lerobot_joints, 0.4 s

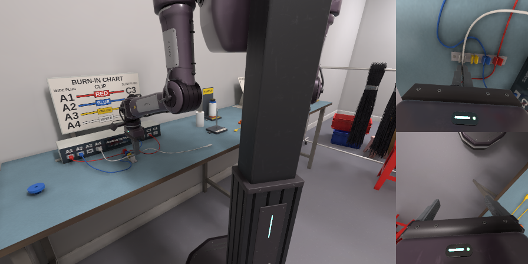R joints -6 -5 36 99 -3 -91 -9, 348 -423 895, 0 0 -100, 42 91 0, 110. L joints -13 -5 35 91 -16 -78 -80, 312 399 816, 0 0 -100, 87 49 0, 3. Torso joints 916. Base. Camera -533 278 1230, 91 -18 -37, -20 -98 -1
{"right_j1.pos": -6.0, "right_j2.pos": -4.6, "right_j3.pos": 36.3, "right_j4.pos": 98.8, "right_j5.pos": -3.4, "right_j6.pos": -91.3, "right_j7.pos": -8.5, "right_grip.pos": 100, "left_j1.pos": -12.6, "left_j2.pos": -4.6, "left_j3.pos": 35.2, "left_j4.pos": 90.9, "left_j5.pos": -16.5, "left_j6.pos": -77.6, "left_j7.pos": -80.2, "left_grip.pos": 2, "t1.pos": 916.0, "forward.pos": 0.0, "left.pos": 0.0, "turn_left.pos": 0.0}

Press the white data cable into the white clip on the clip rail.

{"right_j1.pos": -6.0, "right_j2.pos": -4.6, "right_j3.pos": 36.3, "right_j4.pos": 98.8, "right_j5.pos": -3.4, "right_j6.pos": -91.3, "right_j7.pos": -8.5, "right_grip.pos": 100, "left_j1.pos": -12.6, "left_j2.pos": -4.6, "left_j3.pos": 35.2, "left_j4.pos": 90.9, "left_j5.pos": -16.5, "left_j6.pos": -77.6, "left_j7.pos": -80.2, "left_grip.pos": 0, "t1.pos": 916.0, "forward.pos": 0.1, "left.pos": 0.1, "turn_left.pos": 0.0}
